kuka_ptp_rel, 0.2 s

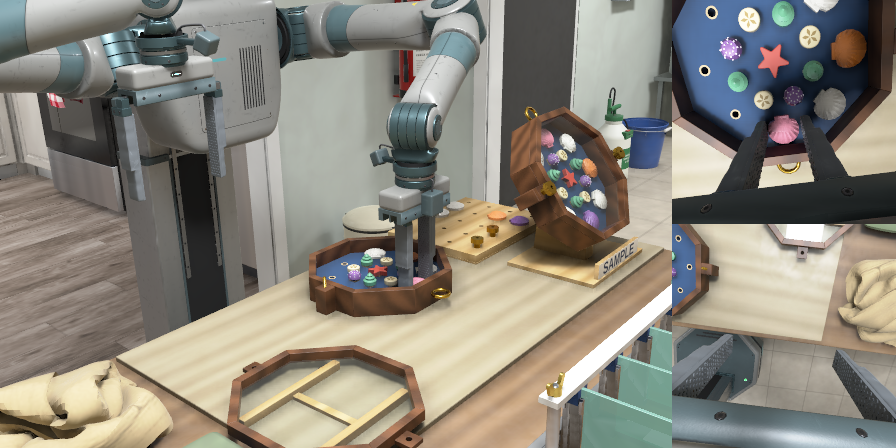R joints 112 69 -93 122 -74 101 -126, 464 -381 266, 0 0 -100, 0 -100 0, 128. L joints 97 3 -115 78 -78 68 72, 635 -58 42, 0 0 -100, -1 100 0, 42. Torso joints 653. Base. Camera 1359 -962 566, -66 66 -34, 72 69 -5

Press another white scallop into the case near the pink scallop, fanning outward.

L: PTP_REL {A1 2.12, A2 1.64, A3 0.83, A4 2.69, A5 0.85, A6 1.08, A7 0.64}
